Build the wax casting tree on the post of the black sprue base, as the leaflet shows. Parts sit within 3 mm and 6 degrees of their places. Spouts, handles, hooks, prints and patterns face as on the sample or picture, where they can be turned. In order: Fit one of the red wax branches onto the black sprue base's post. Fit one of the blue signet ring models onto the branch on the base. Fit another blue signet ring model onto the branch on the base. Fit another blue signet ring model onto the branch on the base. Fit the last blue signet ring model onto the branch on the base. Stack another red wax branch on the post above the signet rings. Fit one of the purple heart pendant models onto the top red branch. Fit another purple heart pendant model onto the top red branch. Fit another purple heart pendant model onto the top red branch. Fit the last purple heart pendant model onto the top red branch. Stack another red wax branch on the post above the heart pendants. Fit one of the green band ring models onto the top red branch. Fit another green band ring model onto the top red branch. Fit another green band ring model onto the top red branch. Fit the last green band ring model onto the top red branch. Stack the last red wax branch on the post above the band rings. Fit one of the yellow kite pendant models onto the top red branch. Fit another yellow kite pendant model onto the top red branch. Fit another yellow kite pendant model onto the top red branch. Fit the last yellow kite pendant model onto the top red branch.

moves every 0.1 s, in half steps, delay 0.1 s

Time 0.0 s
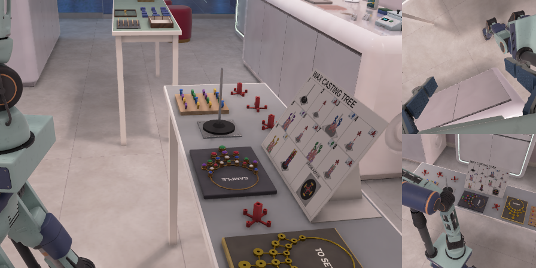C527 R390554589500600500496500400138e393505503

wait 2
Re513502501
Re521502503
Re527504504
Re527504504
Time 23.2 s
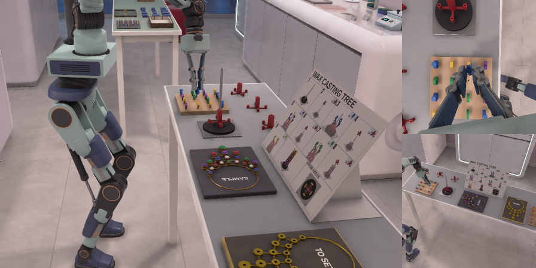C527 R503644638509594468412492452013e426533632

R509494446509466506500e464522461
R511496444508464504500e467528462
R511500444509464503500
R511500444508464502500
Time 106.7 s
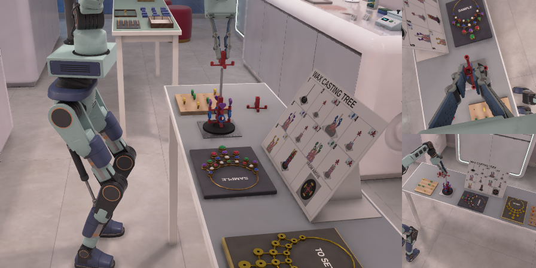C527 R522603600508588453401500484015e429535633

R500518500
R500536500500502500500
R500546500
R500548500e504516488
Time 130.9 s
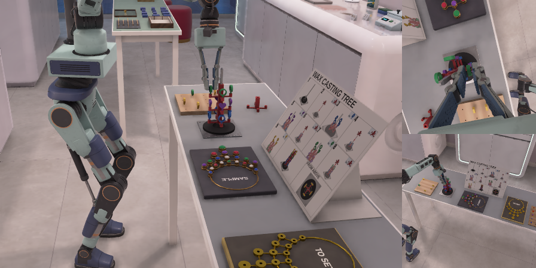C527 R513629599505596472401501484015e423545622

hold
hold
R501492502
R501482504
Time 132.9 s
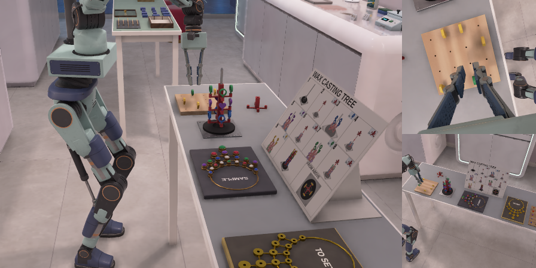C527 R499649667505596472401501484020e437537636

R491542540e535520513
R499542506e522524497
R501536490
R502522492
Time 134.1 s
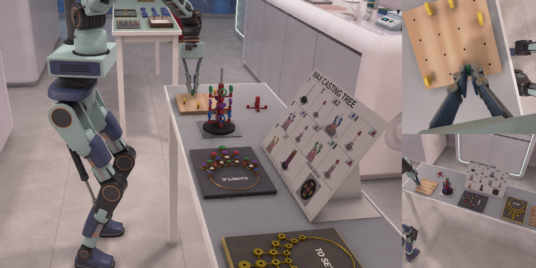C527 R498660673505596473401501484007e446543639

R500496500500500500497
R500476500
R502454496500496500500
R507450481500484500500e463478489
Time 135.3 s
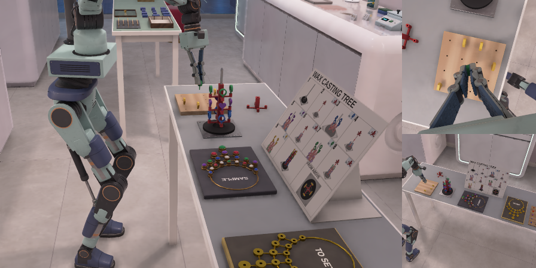C527 R505642651518596479424500435007e423538627

R518478444500462500500e460520466
R519478446500462500500e463524467
R519476446500462500500e467524472
R519474449499462498500e469524475
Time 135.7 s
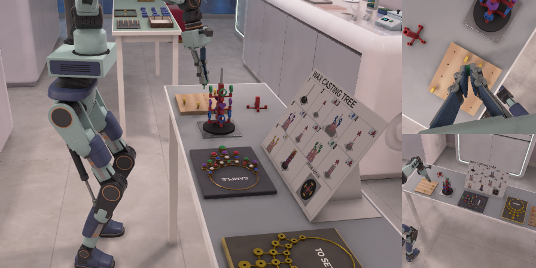C527 R509638640523596485443500418007e417542621

R519474446497462499500e473528475
R518474444498462501500
R519476446500462500500
R519476446499462498500
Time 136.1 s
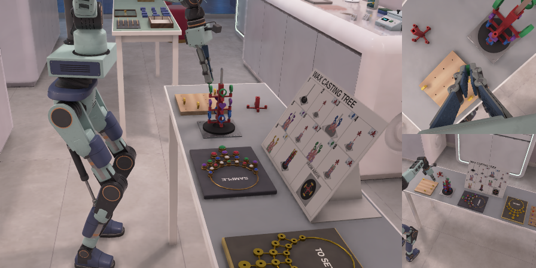C527 R513632629526596491468500405007e411548616

R519478446499462498500
R521480445498462501500e505536482
R520482443498462501500e510540483
R520486443500462500500
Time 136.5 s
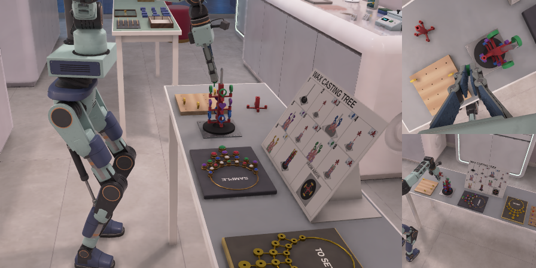C527 R517627615527596500499500400007e411557611

R519490449499466498500
R511498471499480498500
R505504489
hold
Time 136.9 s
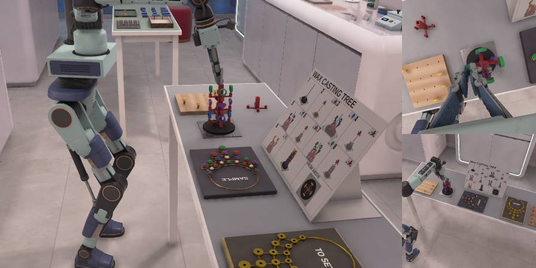C527 R520626608527596505516500401007e413562610

hold
hold
R499502498
R499506498501500502500
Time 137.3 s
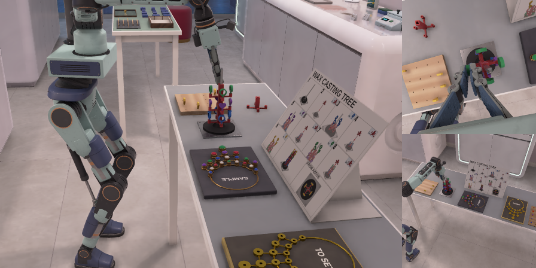C527 R520626608528596504515500401007e413562610

R500508500
R500508500
R500508500
R500510500
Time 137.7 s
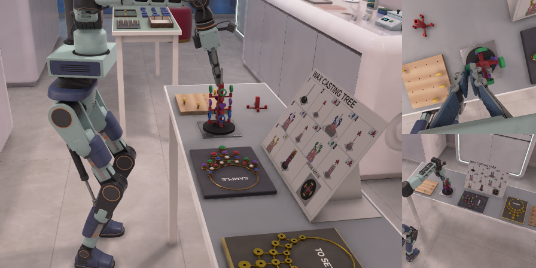C527 R520628608527596505515500401007e414562610

R500508500
hold
R500500500
hold
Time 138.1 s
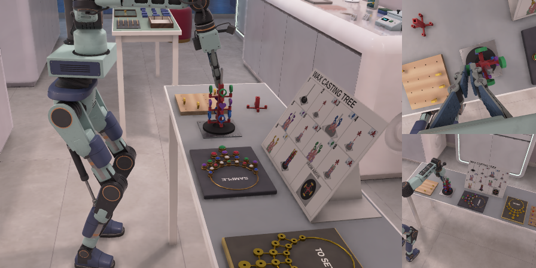C527 R520629608527596505515500401007e414563609

hold
R500500500500500500508
hold
hold
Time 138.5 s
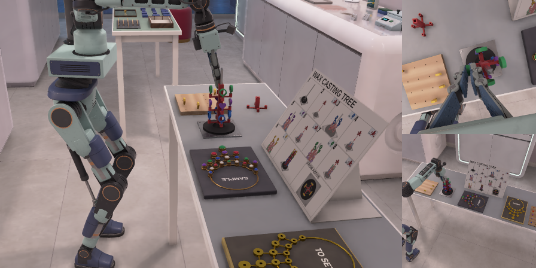C527 R520629608527596505515500401015e414563609

hold
hold
hold
hold
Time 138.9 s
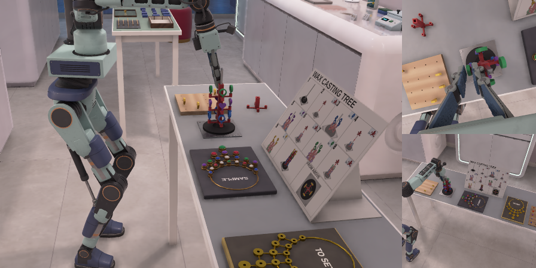C527 R520629608527596505515500401015e414563609

hold
hold
hold
hold
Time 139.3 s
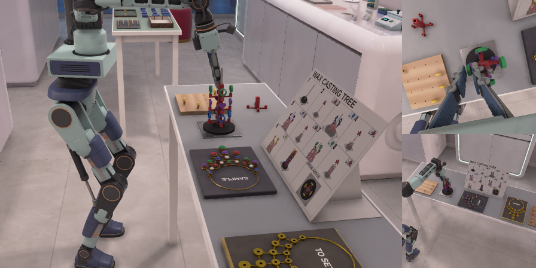C527 R520629608527596505515500401015e414563609

hold
hold
hold
R500498500
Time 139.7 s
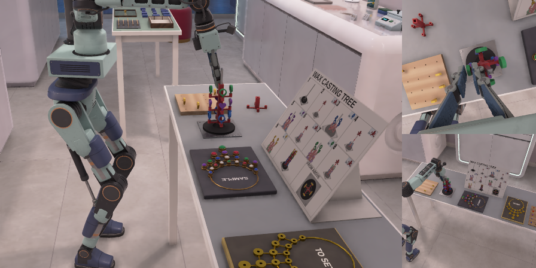C527 R520629608527596505515500401015e414563609

R497492499
R494482499
R490468499
R489462498e489488502
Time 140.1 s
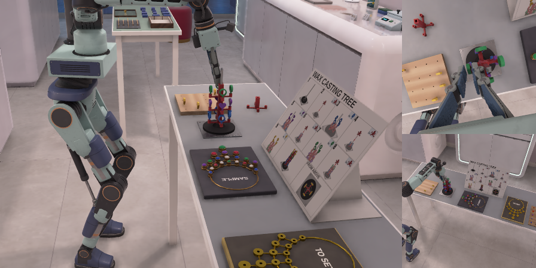C527 R519627608527596505515500401015e413562610

R492472498
hold
hold
hold
R519498521501502497500
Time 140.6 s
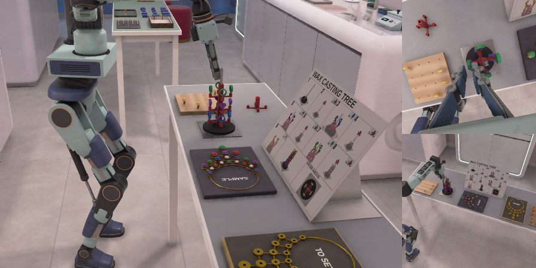C527 R518622607527596505515500401015e412560610

R537498545501504494500
R550510563500504493500
R554526565499506491523e533508506
R554540565501506490500
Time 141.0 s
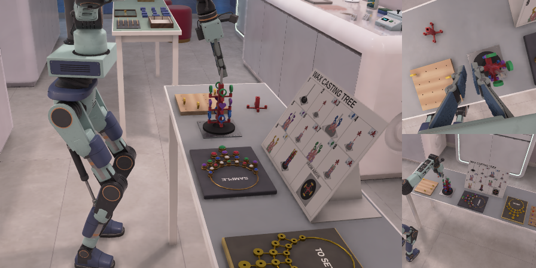C527 R525622616530595504513500401015e416559612

R556548566502506489500
R555550564501506490500
R552550564501506490500e543518510
R552548566501508490500e547520512
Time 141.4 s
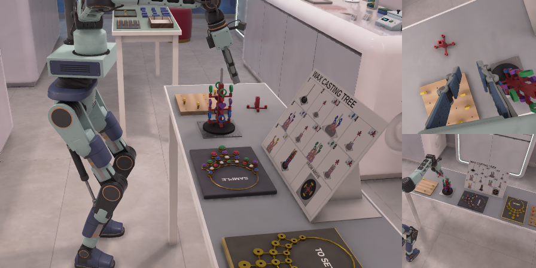C527 R536632630537593503509500400038e425561614

R552546566501508490500
R552544566501506490500
R549544561501504490500
R540542545502504492500e540522516
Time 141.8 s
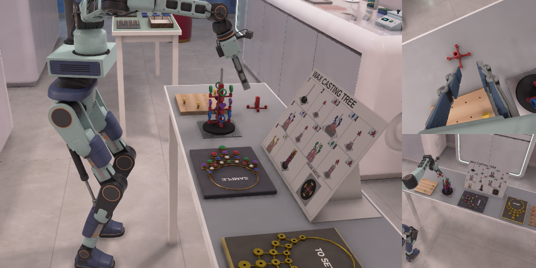C527 R549643646544590501503500400038e438565619

R532538529501504494500e529522511
R518522512e516514506
Re503506501
hold
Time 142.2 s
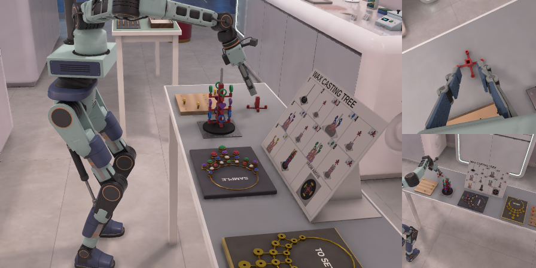C527 R555650651547589500501500400038e443568620

hold
R516530499
R529556500
R530558502
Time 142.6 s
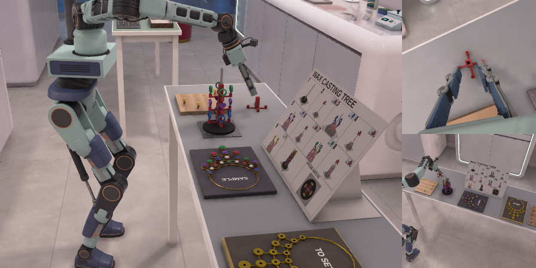C527 R557654651546589500501500400038e446572622

R520536501499500498500
R509516499
R503506498
Re498506497
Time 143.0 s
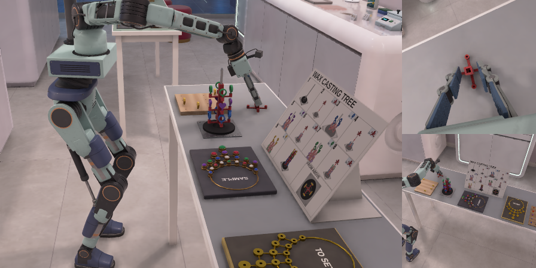C527 R561661651547588500501500400038e449575623

R498500501500500500473
hold
hold
hold
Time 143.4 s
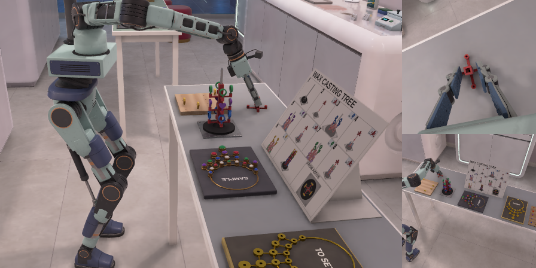C527 R561661651547588500501500400030e448576622

hold
hold
R502494499
R502470499
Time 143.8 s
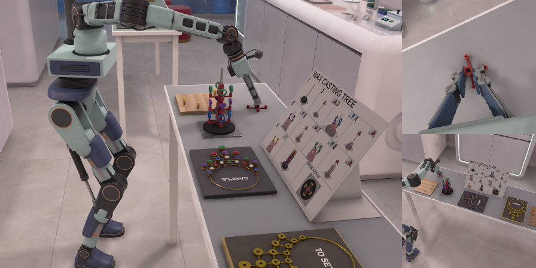C527 R561661651547588500501500400015e448576622

R499444498500504500500
R488430489500516500500e484456501
R479432476500530500500e479450502
R471440464500538500500e475448502
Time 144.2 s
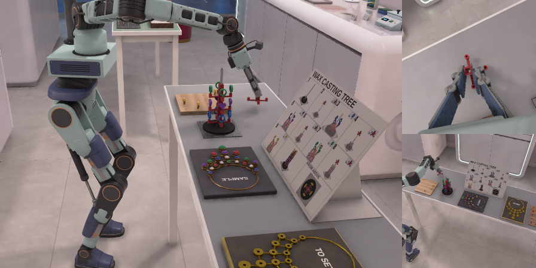C527 R559649649547588496492500400015e445567623

R464446457500540500500e472448502
R459450453500538500500e469450501
R459450453501538502500e472452505
R458450451501540502500e473456506
